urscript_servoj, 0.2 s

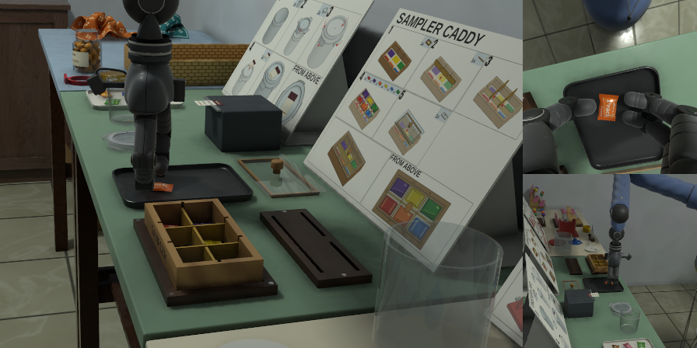R joints 105 20 -112 120 -69 4 96, 596 9 18, 0 0 -100, -4 100 0, 38, tips 0 -31 159, 15 29 160, -15 30 161. Torso joints 600. Camera 735 -1021 390, 2 95 -32, 100 0 6
servoj([1.8268, 0.3403, -1.9466, 2.0946, -1.2052, 0.0677, 1.6793])
rq_move(191)
set_thumb([0.000, -0.031, 0.159])
set_index([0.015, 0.029, 0.160])
set_middle([-0.015, 0.030, 0.161])
set_torso([0.600])

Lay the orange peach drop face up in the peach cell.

servoj([1.8298, 0.3485, -1.9420, 2.1205, -1.2096, 0.0655, 1.6961])
set_index([0.015, 0.030, 0.160])
set_middle([-0.015, 0.030, 0.160])
